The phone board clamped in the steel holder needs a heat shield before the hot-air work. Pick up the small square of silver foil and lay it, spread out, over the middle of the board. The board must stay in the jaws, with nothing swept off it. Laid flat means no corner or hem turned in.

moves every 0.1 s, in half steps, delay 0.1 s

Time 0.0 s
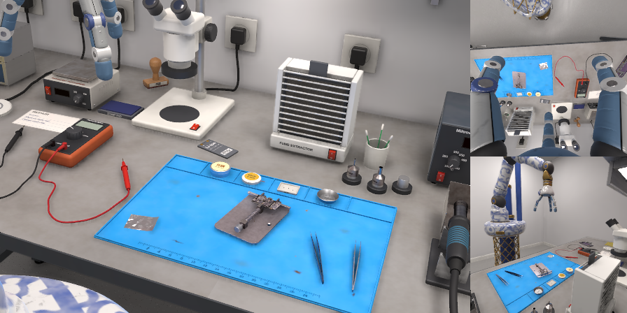C530 R454560415499600500443500582142t500418647i571541647m429541647e456470339

hold
R501502501t500506500i495497500m505497500
R504506504500498500500t500512500i490494500m510494500
R507514507500494500500i490494500m510494500
R510522512500494500500t500509499i491495499m509495499
R513530515501494499500t500506500i491495500m509495500
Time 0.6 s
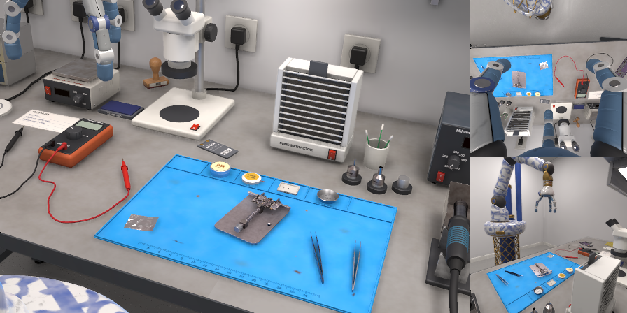C530 R455562416499600500441500581127t500428647i562536647m438536647e456470340

R515536519501494499500t500506500i490495500m510495500
R516540521501494499500t500506500i490494500m510494500
R516542521501492501500t500507500i490494500m510494500
R518540519501492501500t500507500i490494500m510494500
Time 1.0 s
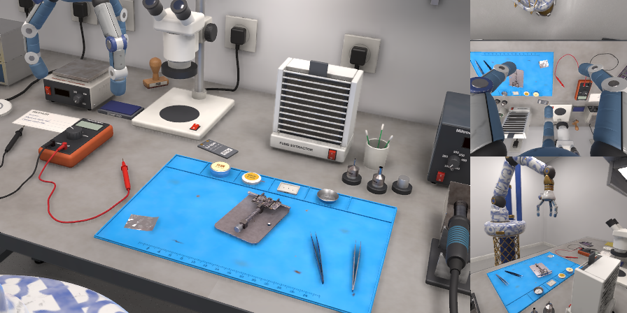C530 R458569420500600500438500578105t500436647i551530647m449530647e457473346

R518540519501494499500t500508500i490494500m510494500
R516542518501494499500t500508500i490494500m510494500
R513544518501494499500t500509500i490494500m510494500
R513544518503494500500t500509500i489494500m511494500
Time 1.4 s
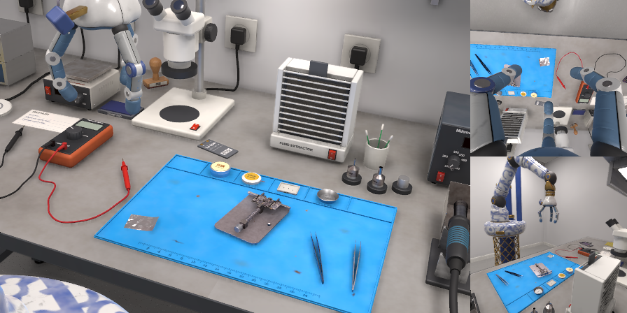C530 R462578424500600501434499575081t500445647i540523647m460523647e459477352

R513544515503494500500t500509500i489494500m511494500
R513544515500494500500t500512500i489494500m511494500
R512544514500494500500t500512500i489494500m511494500
R510546512501492499500t500512500i490494500m510494500
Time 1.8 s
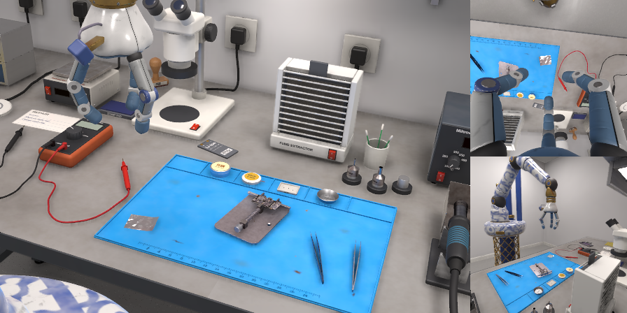C530 R465588427500600501430499572055t500457647i528516647m472516647e460482358

R510548512503492500500t500512500i495497500m505497500
R509548511503494500500t500512500i496497500m504497500
R509546508501494499500t500512500
R507544507501494499500t500506497i489494495m511494495
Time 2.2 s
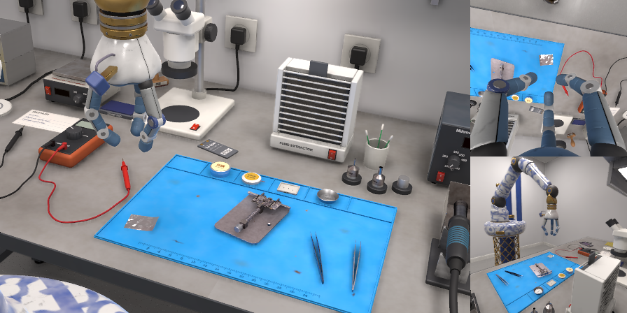C530 R467598430500600502427499568032t500472647i519511647m481511647e462488364

R505544507500494500500t500502500i499499500m501499500
R503542506501494501500t500503499i496498498m504498498
R503538503t500510497i491495495m509495495
R503530500501498499500t500501501i503502501m497502501e493516513
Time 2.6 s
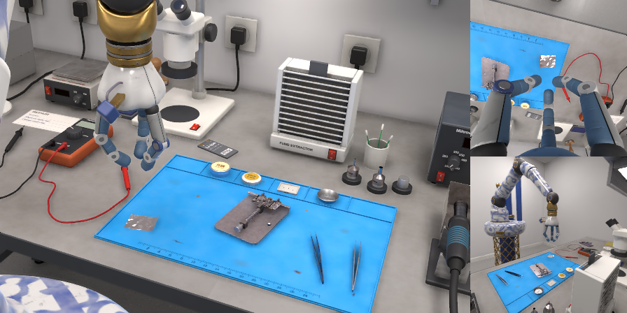C530 R468608432500600502424499565020t500478646i514508646m486508646e464493368

R501524501t500499501
R500520500
R500512500
R501506499
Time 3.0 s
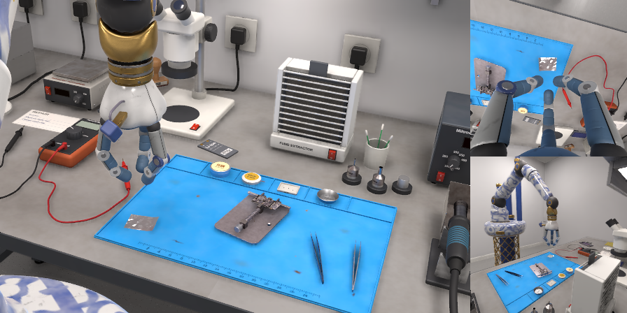C530 R468614432501600503423499564021t500481646i516509646m484509646e463496371

hold
R500500500
hold
hold
R500506500
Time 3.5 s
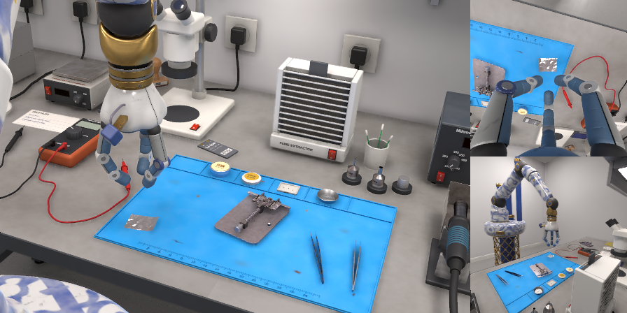C530 R468614432501600503423499564023t500481646i517510646m483510646e463497371

R501518501
R503532503
R503540506
R503542506
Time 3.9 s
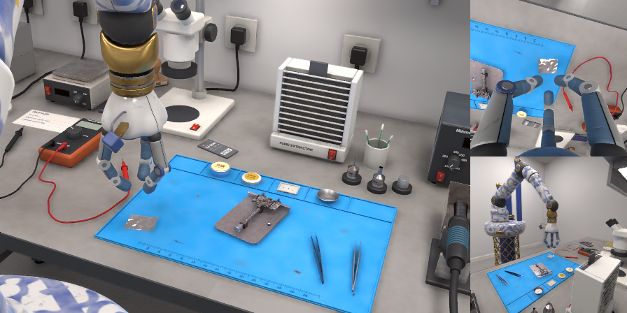C530 R469618433501600503423499564023t500481646i517510646m483510646e463499373

R502538504
R501530501
R501522499
R501512501
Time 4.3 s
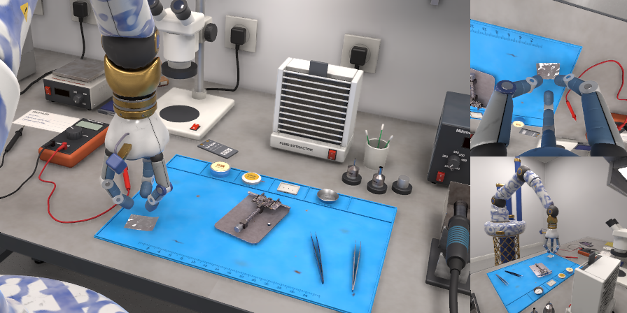C530 R469626433501600503423499564023t500481646i517510646m483510646e464505377

R500504500
hold
hold
hold
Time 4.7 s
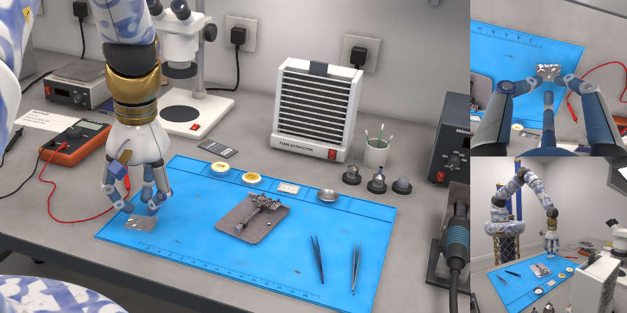C530 R469628433501600503423499564023t500481646i517510646m483510646e464506377

R500502500
R501504501
R501506501
R503506500500502500500
R503506500
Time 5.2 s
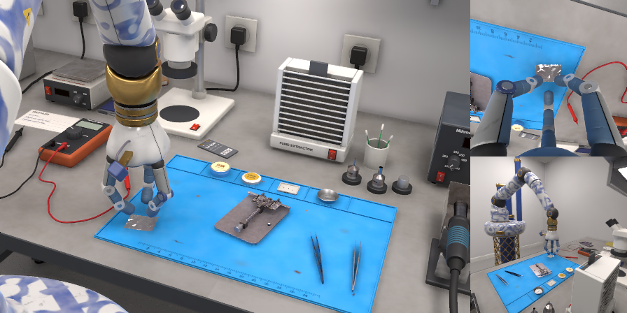C530 R469629434501600503423499564023t500481646i517510646m483510646e464506377

R501504501
R500502500
R500502500
R500502500
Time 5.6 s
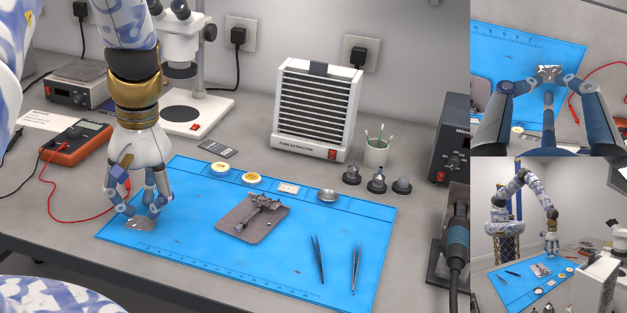C530 R470630434501600503424499565023t500481646i517510646m483510646e464507378

R500502500
R500502500
R500504500
hold
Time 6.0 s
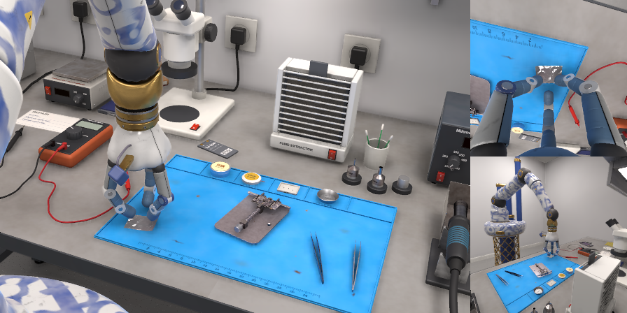C530 R470630434501600503424499565023t500481646i517510646m483510646e464508378

R501502499
R500502497
R499504499
hold
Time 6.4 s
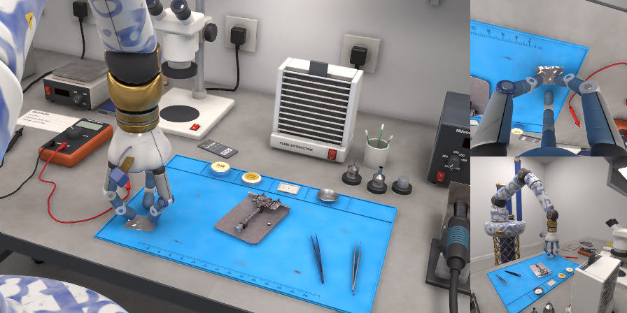C530 R470631434501600503424499565023t500481646i517510646m483510646e465508378

R500502500
R500502500
R500502500
R500502500
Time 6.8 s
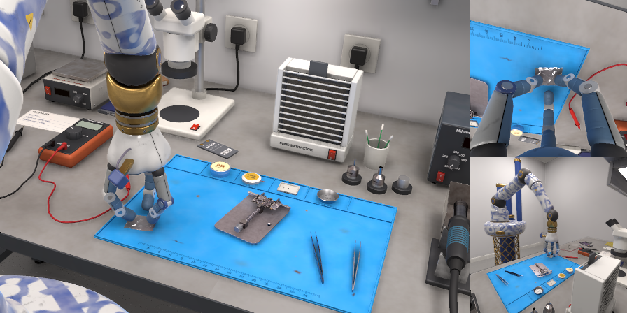C530 R469632434501600503424499565023t500481646i517510646m483510646e464509379

R500502500
R501502501
R500502500
R501502499
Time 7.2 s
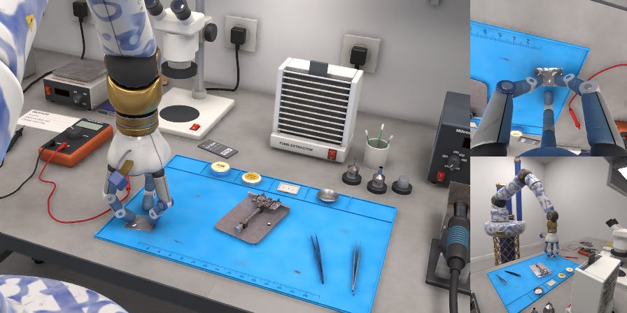C530 R469633434501600503424499565023t500481646i517510646m483510646e464509379

R500500500
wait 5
Rt500504500i496498500m504498500
hold
Rt500504500
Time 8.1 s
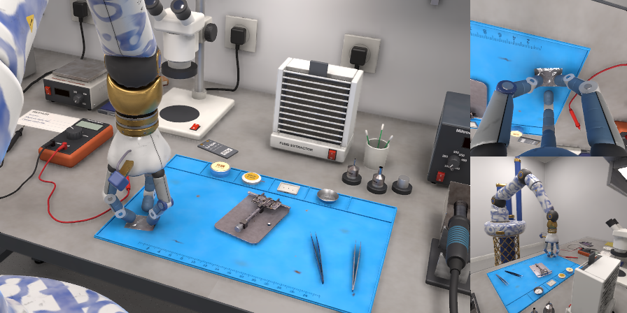C530 R469632434501600503424499565021t500482646i516509647m484509647e465509379

Rt500501500i498499499m502499499
Rt500504498i494497497m506497497
hold
Rt500503499
R500500500
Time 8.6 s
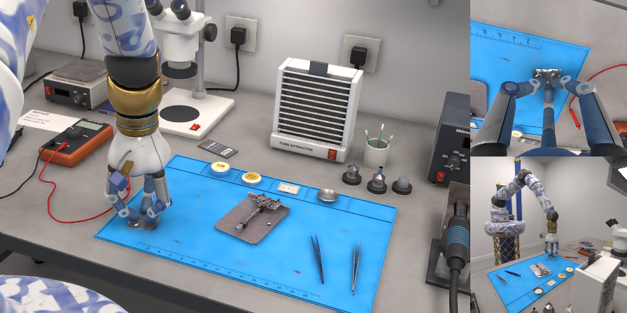C530 R469633434501600503424499565009t500487645i511506644m490506645e465509379

R500502500t500497502i503502503m497502503
R500500500t500498501i502501502m498501502
Rt500501500i499499500m501499500
Rt500503499i496498498m504497498
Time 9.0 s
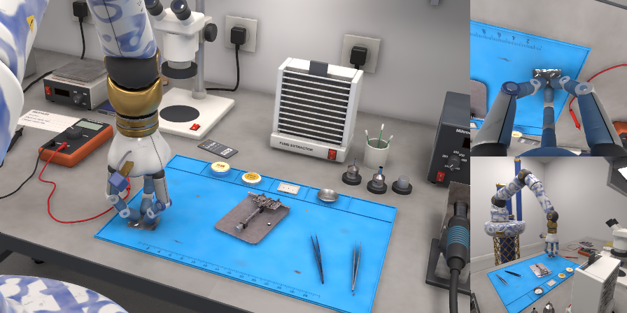C530 R469633434501600503424499565009t500487646i511507646m490506646e464509379

hold
Ri498498499
R500496500t500492501i509505502m491505502
R500492500t500491502
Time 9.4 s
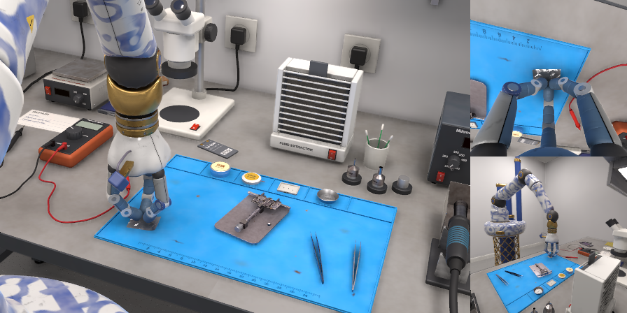C530 R469633434501600503424499565003t500489645i508505644m493504644e464509379

R503492500
R506496503
R506500503501498501500
hold
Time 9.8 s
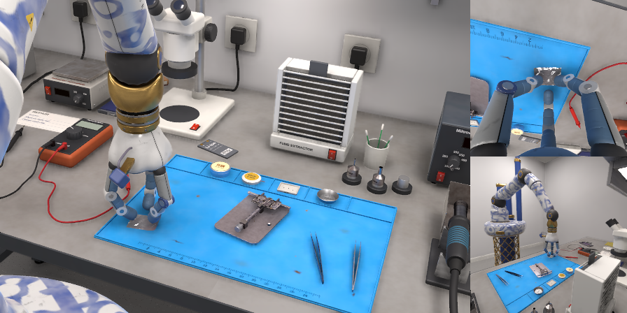C530 R470631434501600503424499565022t500481647i517510646m484509646e465509378

R500500500500500500500
hold
R500500500
hold
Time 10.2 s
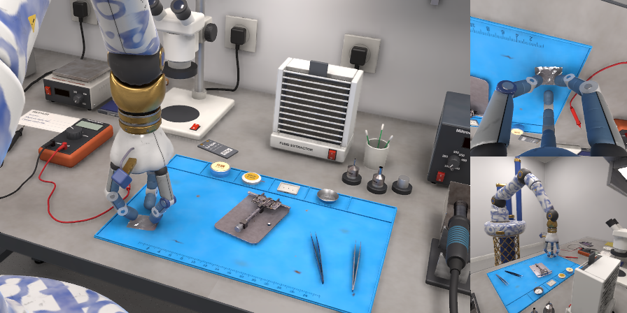C530 R470632434501600503423498564023t500480647i517510646m484509646e465509379

R500502500
R500504500
R500504500
hold
hold
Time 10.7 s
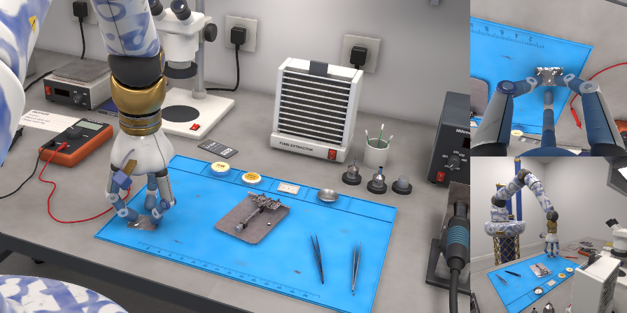C530 R470632434501600503423499564023t500480647i517510646m484509646e465509379

hold
R500500500
hold
R500502500
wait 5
R500502500500500497500
hold
hold
Ri500500501
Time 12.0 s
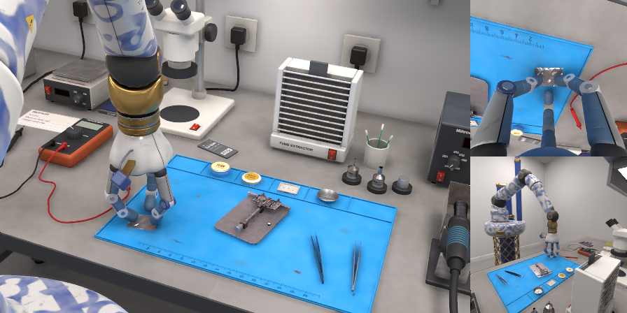C530 R470633434502600503423500564023t500480647i517510646m484509646e464509379

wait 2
Rt500505500i496498500m504498500
hold
Rt500505500i496498500
R501502501t500502499i497498499m502499499
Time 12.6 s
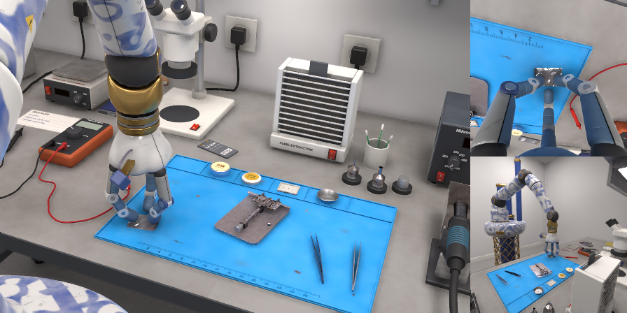C530 R470632434502600503423499564017t500484647i516509647m486508646e464509379

Rt500505498i493496497m505497497
R503500500m505497497
hold
hold
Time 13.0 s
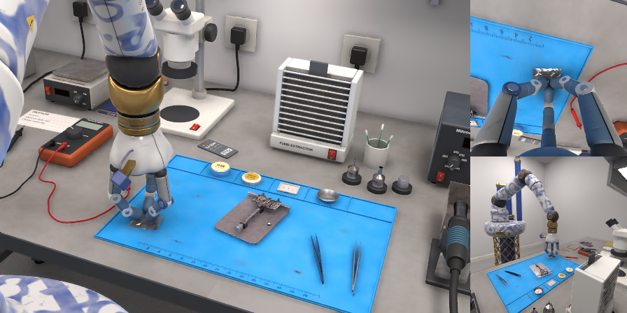C530 R470633434502600503423500564006t500489645i510505644m491505644e464509379

Rm501499500
Rt500498501i503502502m496502502
Rt500501500i499500500m500500501
Rm501500500
Ri497499499
Ri498499499m502499499
Rt500492501i507504502m493504502
R500498500500502500500t500490502i509505503m491505503
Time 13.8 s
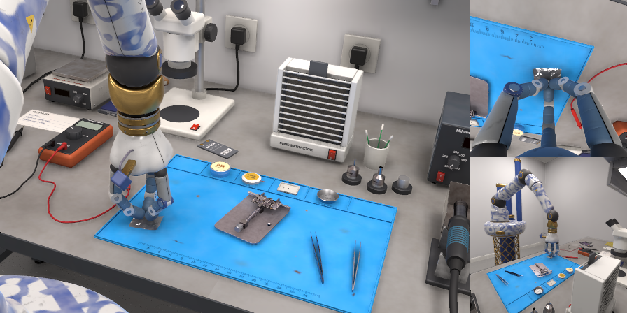C530 R470633434502600503423500564002t500491645i508505644m492505644e464509379

R501496501
R504496501500502500500i504502501
R506498503500502500500t500499500
R504500501
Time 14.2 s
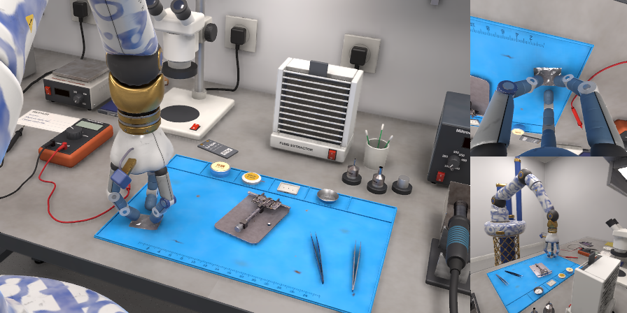C530 R471632435502600503424500565021t500481647i516509647m484509647e464509379

hold
hold
R499502499
R500504500
R500504500
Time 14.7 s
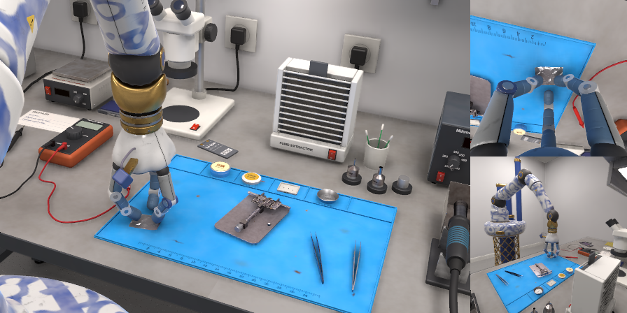C530 R471632435502600503425500566022t500481647i516509647m483510647e465509379

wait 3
R501504499
hold
Ri501501501
hold
hold
Rm502499499
Rt500504498i496498498m506497497
Ri495497498m507496497
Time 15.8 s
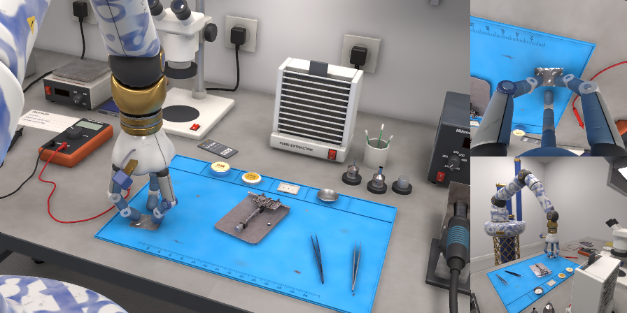C530 R471633435502600503425499566021t500481646i516509646m484509647e465510379

R500506500500500500500m505497498
hold
Rt500501500
hold
hold
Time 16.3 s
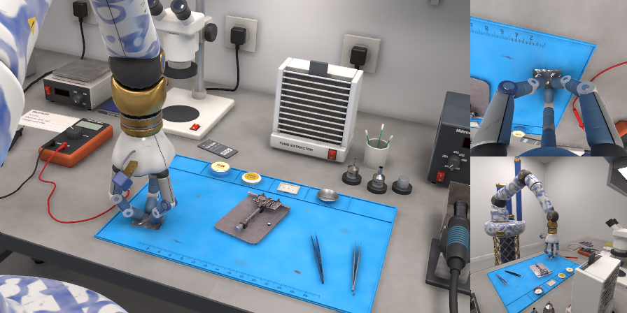C530 R471633435502600503425500566010t500485644i511507644m490506644e465510379

hold
R501498501
R501494501t500501500
R500494500m501499500
Rt500501500
Rt500497502i503502502m497502502
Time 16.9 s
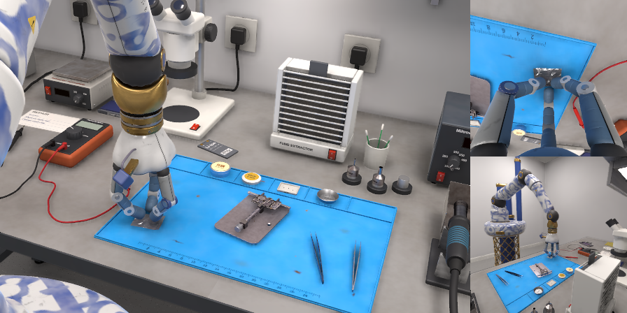C530 R471632435502600503425500566009t500486645i511506644m490506644e465510379

R500498500t500500501i499499500m501500500
Rt500497502i504502502m496502502
R500500500t500499500i502501501m499501501
R504500501t500498500i503502501m497502501
R506500503t500497500i503502501m496502501
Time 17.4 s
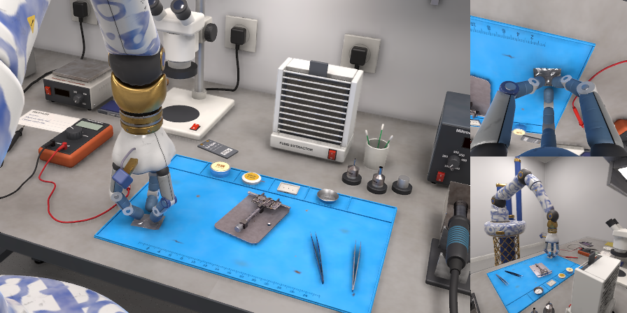C530 R471632435502600503425500566014t500484646i513508646m488507646e465509379

Rt500497501i503502501m495503501
hold
hold
R500500500500502500500
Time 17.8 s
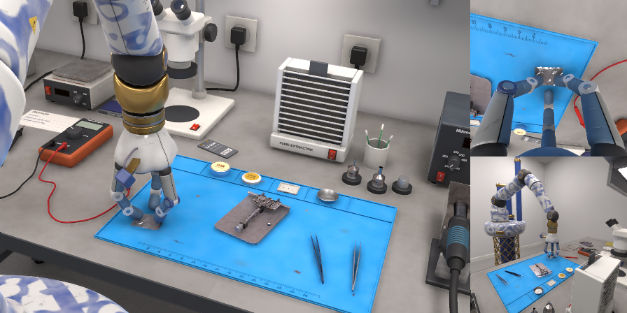C530 R472632435502600503425499566022t500481647i516510647m484509647e465510379

R500502500500504500500
hold
hold
R500500500501500501500
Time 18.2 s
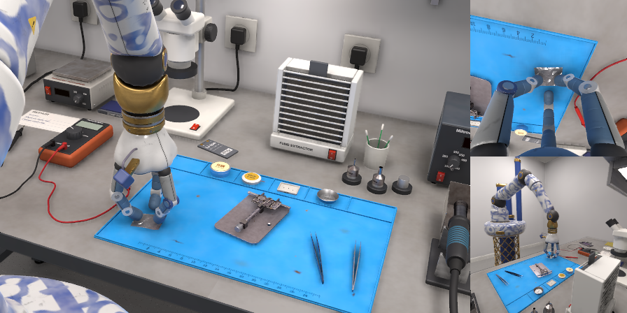C530 R472632435502600503426499567023t500481647i517510647m483510647e465510379

hold
hold
hold
Rt500509501i493496500m492505499
R500502500499500501500t500509502
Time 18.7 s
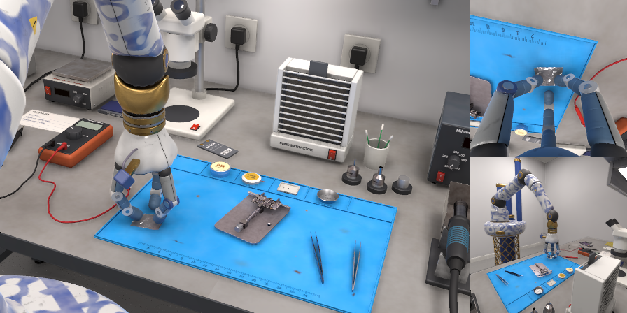C530 R472632435501600503426499567023t500481647i517510647m483510647e466510379

R500502500m491505500
Rt500510500i494497500m492504501
Rt500515496
Rt500520492
